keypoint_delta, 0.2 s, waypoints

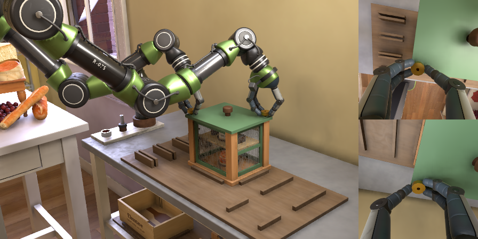R 249 470 1336, 6 99 13, -84 -2 54, 19, tips 0 -20 144, 12 17 145, -12 16 145. L 14 470 1395, 9 99 10, 66 1 -75, 19, tips 0 19 145, 12 -16 146, -12 -17 146. Base. Camera 688, -2 34 94, 100 6 0

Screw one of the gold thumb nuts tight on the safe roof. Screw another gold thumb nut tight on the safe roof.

R491499511491500477541501482t500510496i500492497m500493497 L494499511485499484534500474t500490497i500508497m500508498 B500500500
